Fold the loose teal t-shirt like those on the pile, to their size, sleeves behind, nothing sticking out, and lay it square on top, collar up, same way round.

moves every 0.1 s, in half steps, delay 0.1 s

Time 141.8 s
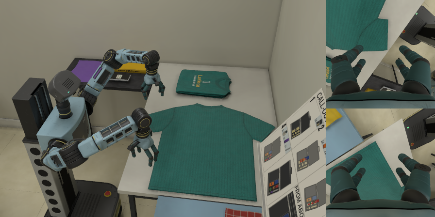C537 R470772519500600500419500558076t519453631i519546632m481546632r481454632e402739492 L477766632500600500405500469077t519548631i519455632m481455632r481545632e420736676

R521524491500456500500t500501500i500501500m500501500r500499500 L495524532501544502500t500495500i500506500m500506500r500494500e496518527
R521524491499458498500t500501500i500499500m500499500r500501500 L497524531501542502500t500499500i500499500m500499500r500501500e495518525
R518522491500460500500i500499499m500499499r500501499 L496524529500540500500i500499500m500499500r500501500e496516522
R514520493502464499500i500501499m500501499r500499499 L496522527500536500500t500499500i500499500m500499500r500501500
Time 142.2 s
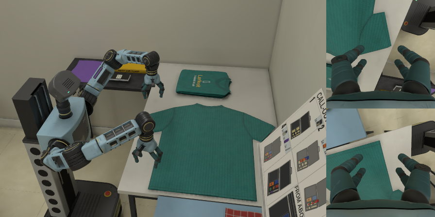C537 R474776517500600500407500537074t519455631i519545632m481545632r481455632e405742492 L476770637500600500400500492071t519544631i519457632m481457632r481543632e420739681

R513518494500468500500t500505500i500495500m500495500r500505500e509508503 L497518524500532500500t500499500
R511514495499474498500t500501500i500499500m500499500r500501500 L496514519500526500500
R509512496499480498500t500504500i500493500m500493500r500507500 L497512514500520500500t500496500i500506500m500506500r500494500
R505508497500484500500t500499500i500501500m500501500r500499500 L498508511500514500500t500499500i500499500m500499500r500501500
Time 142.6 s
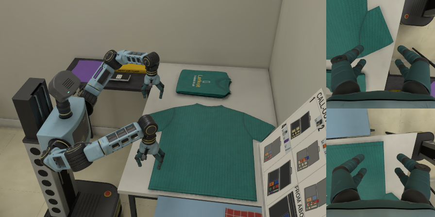C537 R477779516500600500402500520069t519458631i519542631m481542631r481458631e406743492 L476773641500600500400500510071t519543631i519456632m481456632r481544632e419742685

Ri500501500m500501500r500499500 L497506507500510500500i500500499m500500499r500500499
R499502498
Lt500501500
hold
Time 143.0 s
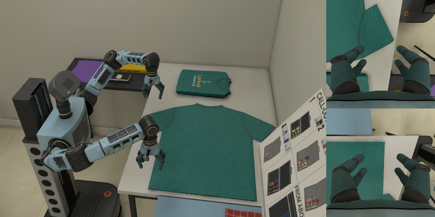C537 R477780516499600500401499515069t519457631i519542631m481542631r481458631e407744492 L476774642500600500401500515069t519542631i519457631m481457631r481543631e419743687

L497498499
hold
hold
hold
R497498499 L496496498
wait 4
